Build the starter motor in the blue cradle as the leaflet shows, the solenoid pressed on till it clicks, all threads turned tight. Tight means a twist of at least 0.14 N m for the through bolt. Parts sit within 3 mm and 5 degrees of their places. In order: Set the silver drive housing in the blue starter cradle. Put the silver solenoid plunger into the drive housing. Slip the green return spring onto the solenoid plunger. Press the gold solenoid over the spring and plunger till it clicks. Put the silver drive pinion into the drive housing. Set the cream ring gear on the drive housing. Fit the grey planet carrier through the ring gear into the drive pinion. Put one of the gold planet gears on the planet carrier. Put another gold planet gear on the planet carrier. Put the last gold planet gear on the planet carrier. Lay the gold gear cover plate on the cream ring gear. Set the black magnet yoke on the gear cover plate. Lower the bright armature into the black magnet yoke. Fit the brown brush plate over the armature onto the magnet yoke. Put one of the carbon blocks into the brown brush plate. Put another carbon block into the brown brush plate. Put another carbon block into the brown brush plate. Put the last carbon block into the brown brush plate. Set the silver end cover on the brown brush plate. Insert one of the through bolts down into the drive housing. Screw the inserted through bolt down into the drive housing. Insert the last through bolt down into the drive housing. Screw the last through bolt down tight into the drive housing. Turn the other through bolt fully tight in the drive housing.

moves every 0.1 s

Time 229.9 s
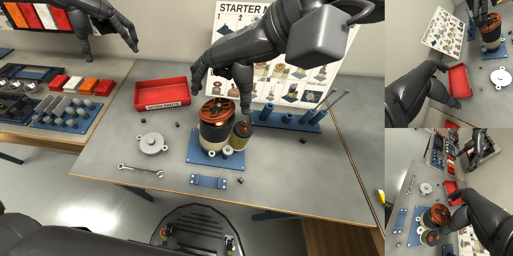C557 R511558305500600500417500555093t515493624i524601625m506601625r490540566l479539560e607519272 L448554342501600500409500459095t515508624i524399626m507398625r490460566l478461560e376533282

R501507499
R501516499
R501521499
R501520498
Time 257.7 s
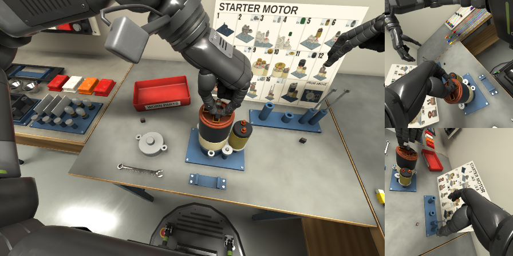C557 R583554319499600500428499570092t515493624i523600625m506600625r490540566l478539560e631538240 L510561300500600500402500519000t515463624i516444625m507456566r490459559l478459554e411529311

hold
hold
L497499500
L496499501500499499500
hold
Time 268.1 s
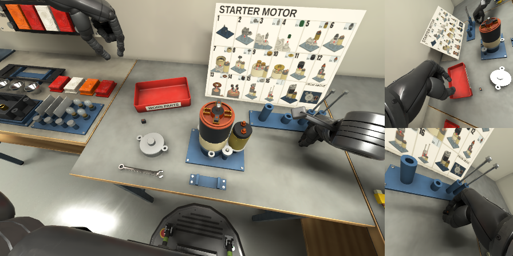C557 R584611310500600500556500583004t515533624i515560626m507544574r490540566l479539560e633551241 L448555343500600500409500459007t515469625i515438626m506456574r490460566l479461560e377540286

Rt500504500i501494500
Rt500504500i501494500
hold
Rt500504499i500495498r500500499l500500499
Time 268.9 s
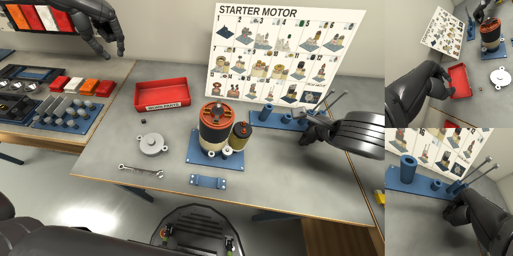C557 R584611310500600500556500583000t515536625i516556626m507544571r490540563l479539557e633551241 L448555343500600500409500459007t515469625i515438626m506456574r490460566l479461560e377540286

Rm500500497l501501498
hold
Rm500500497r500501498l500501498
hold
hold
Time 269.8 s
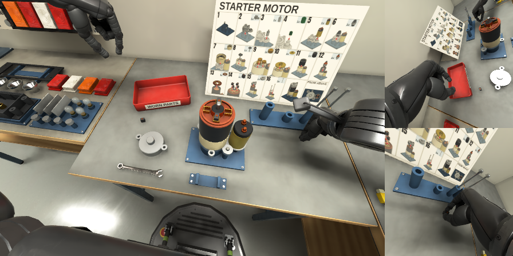C557 R578601309500600500552500585000t515536625i516555626m507544566r490541560l479540554e632546243 L448554342500600499409500459007t515469625i515438626m506456574r490460566l479461560e376540285

R455464497500493500500
R454465495500493500500
R454464496500492500500
R454464496500492500500
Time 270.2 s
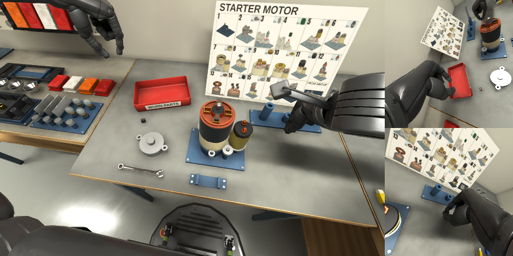C557 R559587308500600501542499591000t515536625i516555626m507544566r490541560l479540554e625537257 L448554342500600500409500459007t515469625i515438626m506456574r490460566l479461560e377539285

R454464496500493500500
R454465496500493500500e467467530
R454464496500492500500
R455464496500492500500
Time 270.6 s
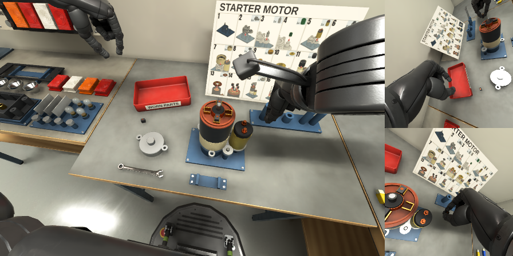C557 R542574307501600501534499594000t515536625i516555626m507544566r490541560l479540554e612524270 L448554342500600500409500459007t515469625i515438626m506456574r490460566l479461560e377539285

R455465496500492501500
R455465496500493501500
R458470496500493501500
R463478496500493500500
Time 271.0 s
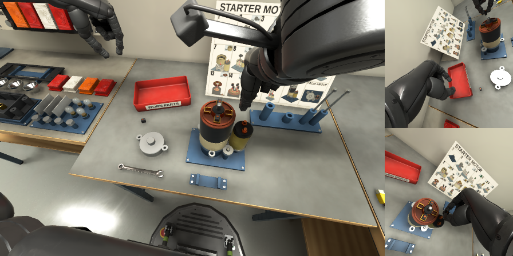C557 R522560305500600501523499597000t515536625i516555626m507544566r490541560l479540554e597514277 L448554342500600500409500459007t515469625i515438626m506456574r490460566l479461560e377539285

R476494497500495500500
R489507498500497501500e492499505
R498510499500498501500
hold
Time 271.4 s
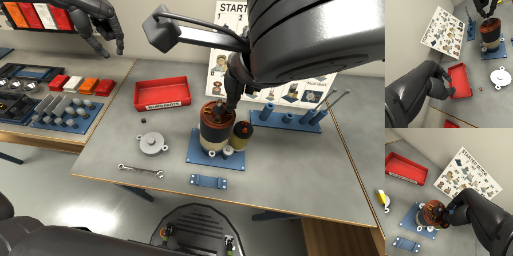C557 R517562305500600501518499598000t515536625i516555626m507544566r490541560l479540554e592512280 L448554342500600500409500459007t515469625i515438626m506456574r490460566l479461560e377539285

hold
hold
R501503499500501500500
R501507499
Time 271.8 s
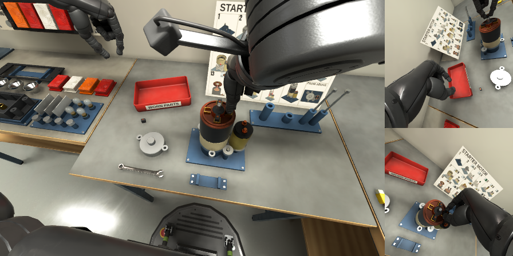C557 R517563305500600500519500598000t515536625i516555626m507544566r490541560l479540554e592512280 L448554342500600500409500459007t515469625i515438626m506456574r490460566l479461560e377539285

R501508499
R501506499500500500500
R501504498
hold
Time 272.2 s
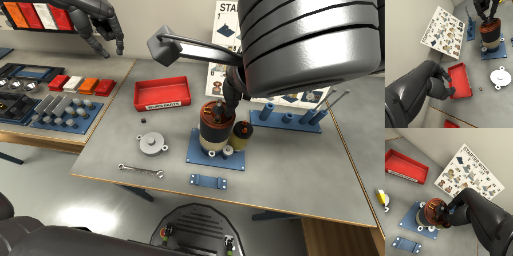C557 R517565305500600500519500598000t515536625i516555626m507544566r490541560l479540554e591514281 L448554342500600500409500459007t515469625i515438626m506456574r490460566l479461560e377539285

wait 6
Rt500504499i500496499
Rt500501500i500499500
Rt500499500i500501500
Rt500498500i500501500
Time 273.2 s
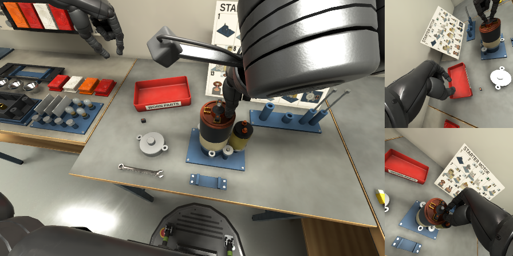C557 R517565305500600500519500598000t515535625i516556626m507544566r490541560l479540554e591514281 L448554342500600500409500459007t515469625i515438626m506456574r490460566l479461560e377539285

Rt500498500i500502500
Rt500497500i499503500
Rt500495499i499506499m500500502r500500502l500500502
Rt500498499m500499505l500498503
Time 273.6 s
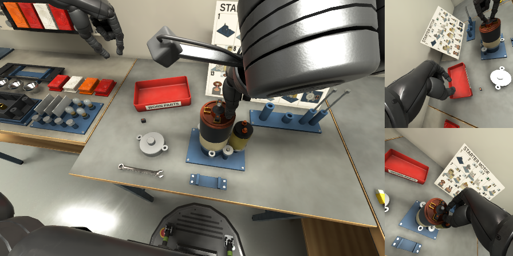C557 R517565305500600500519500598005t515532625i516559626m507544566r491541560l479540554e592514281 L448554342500600500409500459007t515469625i515438626m506456574r490460566l479461560e377539285

hold
Ri500501500m499500505r500500502l500499503
R501496499
R501492499r500500502
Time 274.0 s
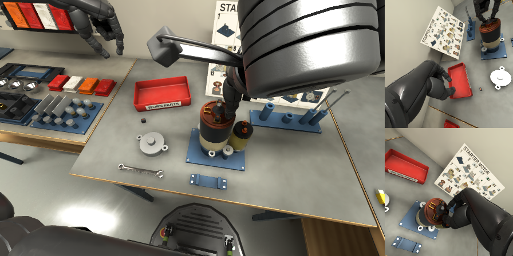C557 R517565305500600500519500598007t515531624i515563625m506543572r491541562l478539557e592513281 L448554342500600500409500459007t515469625i515438626m506456574r490460566l479461560e377539285

R501488499m500500502r499500502l500500502
R501488499
R501491499r500500502
R501495498
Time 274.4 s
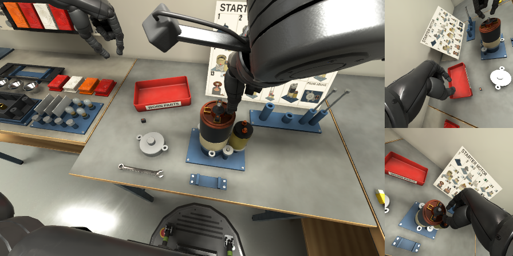C557 R517561305500600500519500598007t515531624i516562626m506543574r490541565l478539560e592512280 L448554342500600500409500459007t515469625i515438626m506456574r490460566l479461560e377539285

hold
hold
hold
R509498501500497500500 L501501497501496500500t500503500i500497500
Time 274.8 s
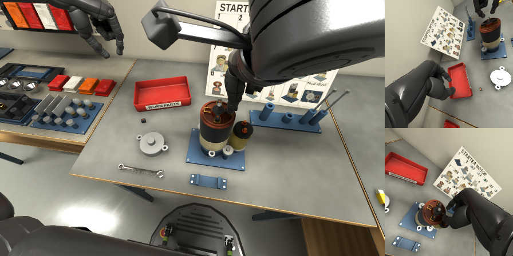C557 R517561305500600500519500598007t515531624i516562626m506543574r490541566l478539560e592512280 L448555342500600500409500459007t515469625i515438626m506456574r490460566l479461560e377539285

R519497503500493500500 L502504495501492500500
R531495505500488500500 L503507493500487500500
R539494506500484500500 L505509492500484500500
R543494508500482500500 L504511491500481500500
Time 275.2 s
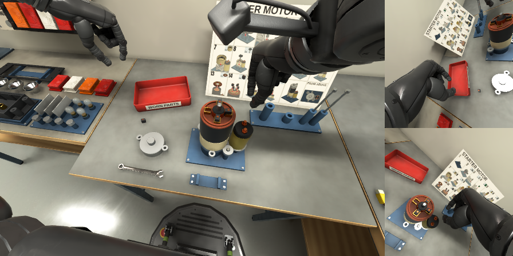C557 R530559307500600500500500600007t515531624i516562626m506543574r490541566l478539560e606519273 L449558340501600500419500442011t515472625i515435626m506456574r490460566l479461560e375541282

R544493508500482500500 L504512491500480500500
R544493508500482500500e539525462 L503512492500480500500
R544493508501482500500 L503513492500480500500
R544493508501482500500 L502513492500480500500
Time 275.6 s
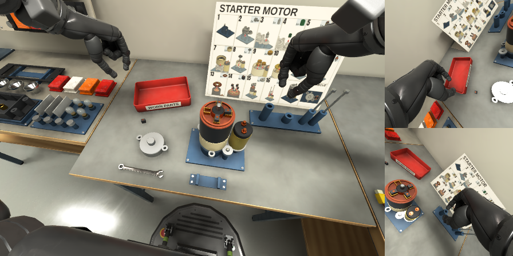C557 R548557312500600500475500597007t515531624i516562626m506543574r490541566l478539560e622530259 L450564337501600500439500421011t515472625i515435626m506456574r490460566l479461560e372542279

R544493508500482500500 L502513493500481500500
R544493509500481500500 L502513494500480500500
R544494509500481500500 L503514494500480500500
R544493509500481500500 L503518493500480500500
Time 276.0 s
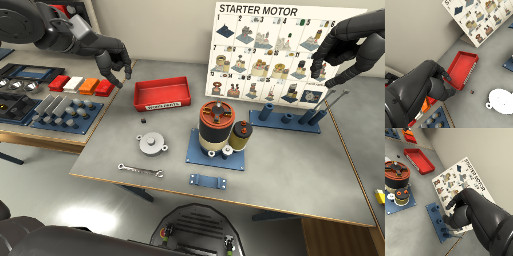C557 R564555315499600500454500589007t515531624i516562626m506543574r490541566l478539560e629539247 L451569335501600500460500408011t515472625i515435626m506456574r490460566l479461560e372543279

R543493508500482500500 L503523492500481500500
R540494508501483499500 L502531492500480500500
R535496507501484499500 L502537493500480500500e506502510
R524502505500488499500e501503498 L502542495500480500500
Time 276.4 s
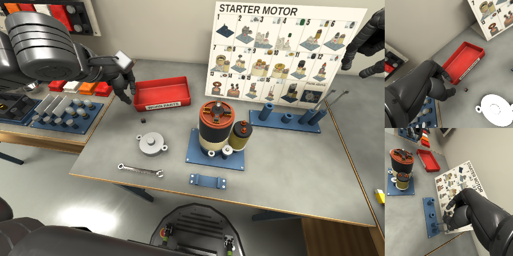C557 R581552319499600500432499573007t515531624i516562626m506543574r490541566l478539560e631542244 L452584332500600500491501400011t515472625i515435626m506456574r490460566l479461560e373544282

R513508502500492500500e501502497 L501543497500480500500
R504506500 L500542498500481500500
L500538498500483500500
R499499499500500499500 L500528499500487500500
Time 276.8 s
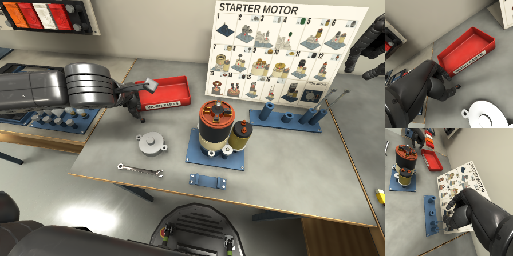C557 R583554319499600500429499570007t515531624i516562626m506543574r490541566l478539560e631543242 L452600331500600500516500401011t515472625i515435626m506456574r490460566l479461560e377547288

L499519499500491500500
L499509499500495500500
hold
hold
hold
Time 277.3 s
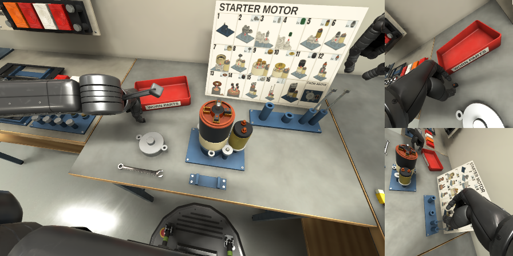C557 R583554319500600500429500570007t515531624i516562626m506543574r490541566l478539560e631542243 L452604331500600500522500402011t515472625i515435626m506456574r490460566l479461560e379549291

hold
hold
R499499499
hold
R498499499
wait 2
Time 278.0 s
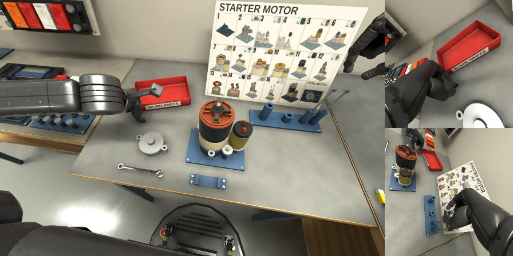C557 R583554319500600500429500570007t515531624i516562626m506543574r490541566l478539560e631542243 L452604331500600500522500402011t515472625i515435626m506456574r490460566l479461560e379549291

hold
L499507500
L498515501500501501500
L498516500
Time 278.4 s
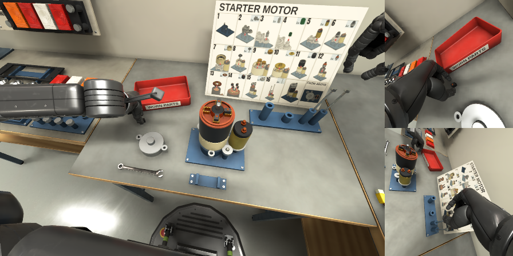C557 R583554319500600500429500570007t515531624i516562626m506543574r490541566l478539560e631542243 L451608332499600500521500402011t515472625i515435626m506456574r490460566l479461560e379550291

L499511499
L500506499
hold
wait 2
Lt500493500i500506500
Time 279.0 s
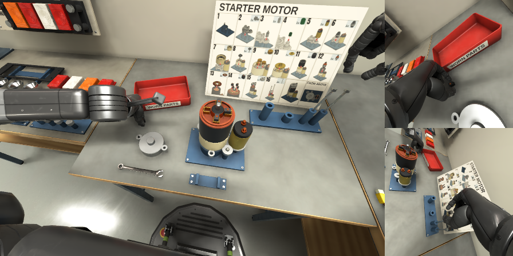C557 R583554319500600500429500570007t515531624i516562626m506543574r490541566l478539560e631542243 L452611332499600500521500402011t515472625i515435626m506456574r490460566l479461560e380552291

L501499499
Li501507500
Lt500494500i501507500
Lt500495500i501507500
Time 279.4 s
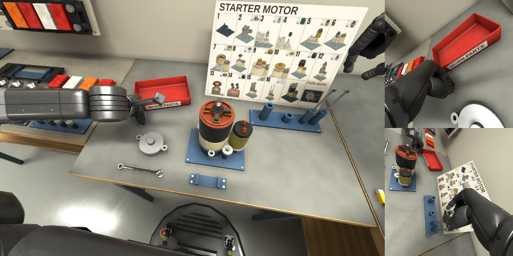C557 R583554319500600500429500570007t515531624i516562626m506543574r490541566l478539560e631542243 L452611332499600500521500402001t515465625i516442626m506456574r490460566l479461560e380552292

Lt500497500
Lt501495498i501506497m500500499r500500499l500500499
L499499499t501494497i501508496m500500497r500500497l501500497
Lt501493497i501506497
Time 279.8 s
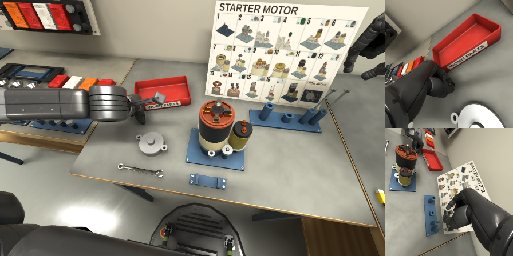C557 R583554319500600500429500570007t515531624i516562626m506543574r490541566l478539560e631542243 L452610332499600500521500402000t515464625i516444626m506456573r490460565l479461559e380552292

L501493498m500500497r500500497
L504484497500501500500m500500497r500500497l500500498
L512475494500503500500e507486507
L523468488500505500500m500500497r500499498l500499498
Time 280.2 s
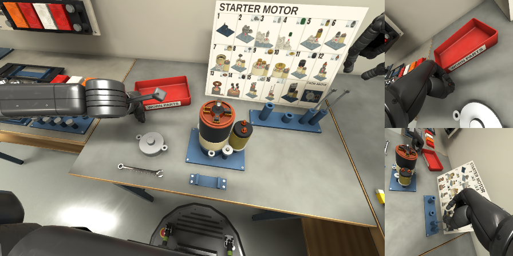C557 R583554319500600500429500570007t515531624i516562626m506543574r490541566l478539560e631542243 L454605331499600500520500402000t515464624i516444626m506456569r490460561l479461556e381549293

L533465484500507500500
L537464482500508500500
L537464482500508500500m500500498r499499498l500499499
L537463482500507500500e534473522
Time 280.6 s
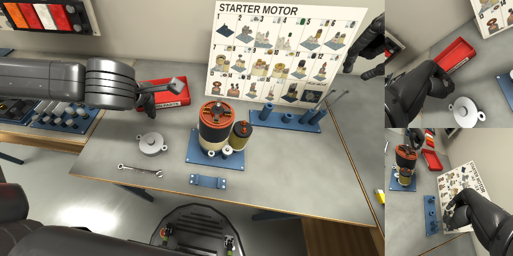C557 R583555319500600500429500570007t515531624i516562626m506543574r490541566l478539560e631542243 L468591324499600500509500400000t515464624i516444626m506456567r490459560l479460555e391541302

L536464482500507500500e534472519
L536464482500508500500e536471516
L536464482500508500500e537472512
L536464482500507499500e537470508
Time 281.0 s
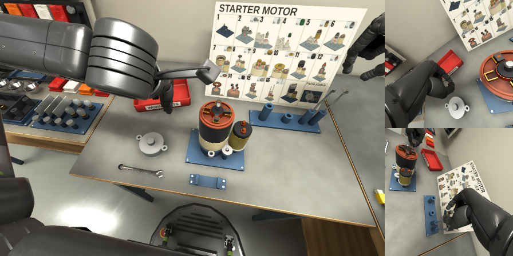C557 R583555319500600500429500570007t515531624i516562626m506543574r490541566l478539560e631543243 L483576317499600501498501400000t515464624i516444626m506456566r490459559l478459554e406529309

L536464482500507499500e534463501
R499497499 L536463482500508499500e532461496
L534468483500508500500
L532474484500507500500
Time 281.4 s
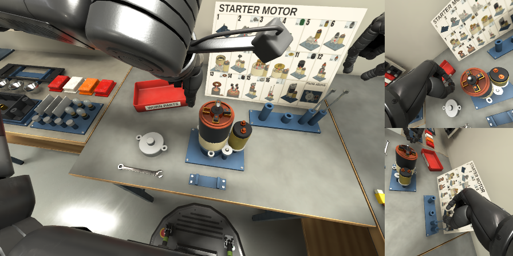C557 R583555319500600500429500570007t515531624i516562626m506543574r490541566l478539560e631543243 L499562310500600501488501401000t515464624i516444626m506456566r490459559l478459554e420515309

L524487488500506500500
L513502493500504499500
L503509497500502499500
L498506499
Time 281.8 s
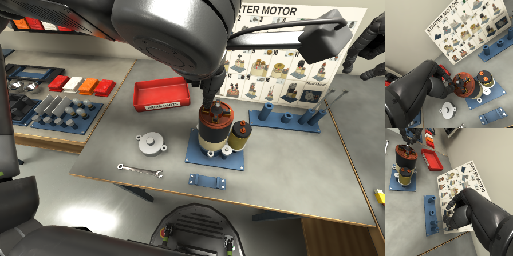C557 R583555319500600500429500570007t515531624i516562626m506543574r490541566l478539560e631542243 L505561307500600501482501402000t515464624i516444626m506456566r490459559l478459554e426514310

hold
L499500499
hold
hold
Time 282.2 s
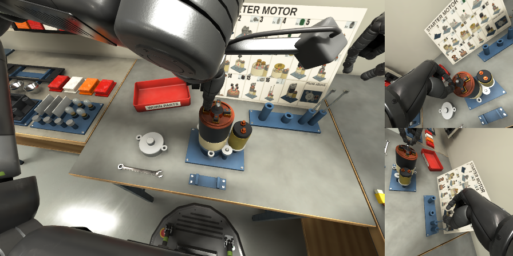C557 R583555319500600500429500570007t515531624i516562626m506543574r490541566l478539560e631542243 L506562307500600501482501402000t515464624i516444626m506456566r490459559l478459554e427514310

L499503500499500501500
L499507499499501501500
L499509499
L499508499
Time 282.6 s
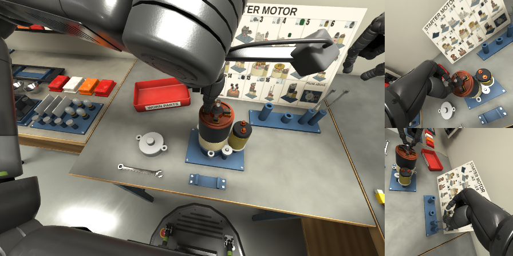C557 R583555319500600500429500570007t515531624i516562626m506543574r490541566l478539560e631542243 L506564307499600500481500402000t515464624i516444626m506456566r490459559l478459554e427515311

L499505499
hold
hold
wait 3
L498499500
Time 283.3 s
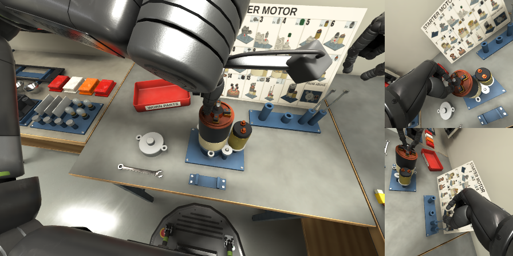C557 R583555319500600500429500570007t515531624i516562626m506543574r490541566l478539560e631542243 L506566307499600500481500402000t515464624i516444626m506456566r490459559l478459554e427516311

hold
L498499499
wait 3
Lt500497499i500503499
Lt499500500i500501500
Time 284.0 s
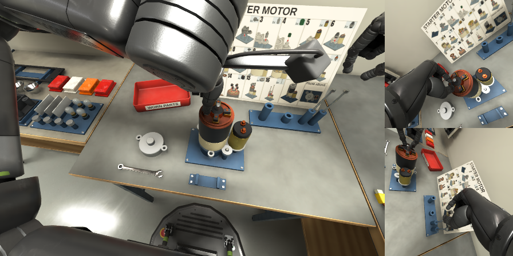C557 R583555319500600500429500570007t515531624i516562626m506543574r490541566l478539560e631542243 L505566307499600500481500402000t515464624i516444626m506456566r490459559l478459554e427516311

Lt500501500i500499500
Lt500502500i500498500
Lt501502500i500498500
Lt501503500i500497500
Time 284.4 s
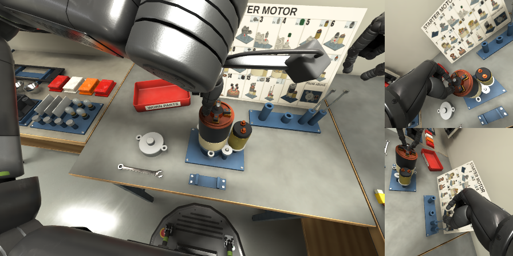C557 R583555319500600500429500570007t515531624i516562626m506543574r490541566l478539560e631542243 L505566307499600500481500402002t515466624i516442626m506456566r490459559l478459554e427516311

Lt500503500i499495500m500500501r500500501l500500501
Lt500502500m500500502r500501503l500500502
Lr501502503l500500503
Lm500500502r500502503l500500502
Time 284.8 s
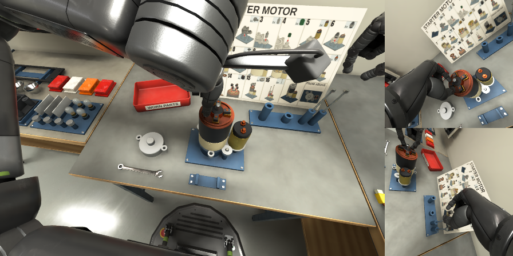C557 R583555319500600500429500570007t515531624i516562626m506543574r490541566l478539560e631542243 L505566307499600500481500402007t515469624i515438626m506456568r490460561l478459556e427516311

L498496499m500500502r500501503l500500502
L498491499m500500502
L499487499m500500502
L499487499m500500502r500499502l501500501
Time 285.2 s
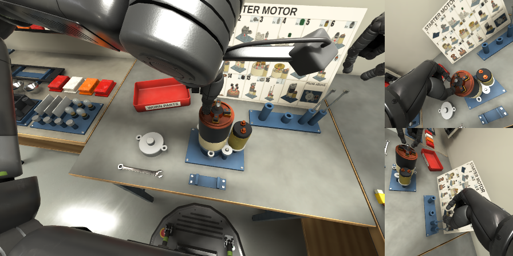C557 R583555319500600500429500570007t515531624i516562626m506543574r490541566l478539560e631542243 L505563307499600500481500402007t515469624i515437626m506456570r490461564l478459558e427515310

L499490499m500500502
Lm500500502
Lm500500502l500501501
Lm500500502
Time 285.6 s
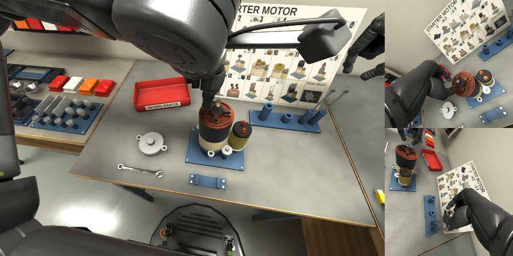C557 R583555319500600500429500570007t515531624i516562626m506543574r490541566l478539560e631542243 L505561307499600500481500402007t515469624i515437626m507456573r490460566l478460559e427514310

hold
Lm500500501
L499502499501502500500
L499504498503505499500
L498507498504507498500
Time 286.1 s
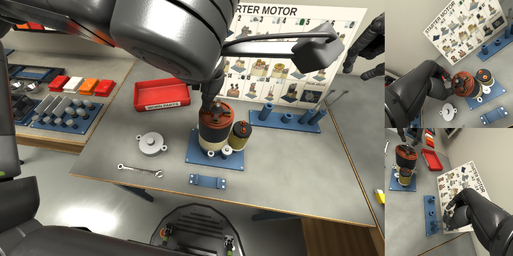C557 R583555319500600500429500570007t515531624i516562626m506543574r490541566l478539560e631542243 L505562307500600503477502403007t515469624i515437626m507456574r490460566l478460559e426515310

L498507498505507497500
L498507498503505498500
L499507498
hold
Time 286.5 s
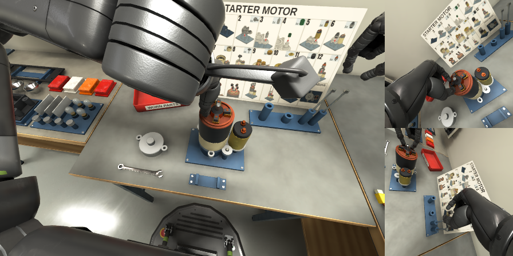C557 R583555319500600500429500570007t515531624i516562626m506543574r490541566l478539560e631542243 L505566306502600506471506405007t515469624i515437626m507456574r490460566l478460559e424517311

hold
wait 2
Lt500495500i501506500
hold
Lt500495500i501507500
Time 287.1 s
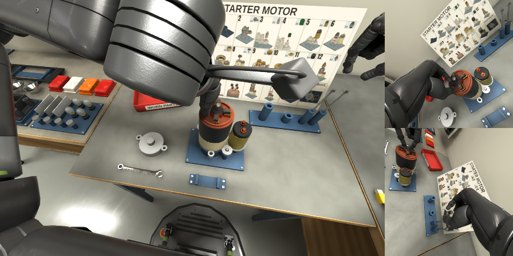C557 R583555319500600500429500570007t515531624i516562626m506543574r490541566l478539560e631542243 L505566306502600506471506404004t515467624i516440626m507456574r490460566l478460559e424517311

Lt500495500i501507500
Lt500499500i500502499
Lt500496498i501506497m500500499r500500499
Lm500500497r500500497l501500498
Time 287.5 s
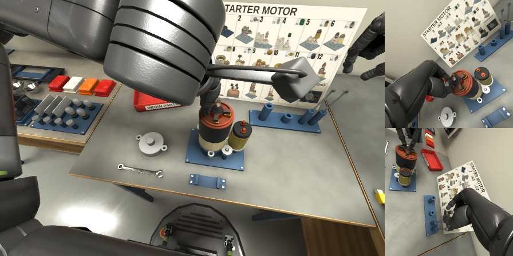C557 R583555319500600500429500570007t515531624i516562626m506543574r490541566l478539560e631542243 L505565306502600506471506404000t515465625i516444626m507456574r490460566l478460559e424517311

Lt501493498i501507498
Li501506499m500500497r500500497l501500497
hold
Lt500494499m500500498r500499498l500500498
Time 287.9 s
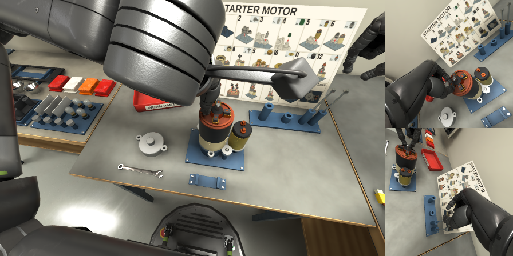C557 R583555319500600500429500570007t515531624i516562626m506543574r490541566l478539560e631542243 L505566306502600506471506404000t515464624i516444626m507456570r490460562l479460556e424517311

hold
hold
L499500500500498500500
L499500500501495500500e505493498
L499499499501493500500
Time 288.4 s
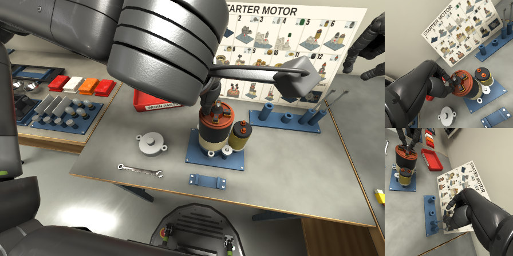C557 R583555319500600500429500570007t515531624i516562626m506543574r490541566l478539560e631542243 L505565307502600506474506404000t515464625i516444626m507456569r490459561l479460555e425516311

L499499499500493500500
L498499499500495500500
L498500499500496500500
hold
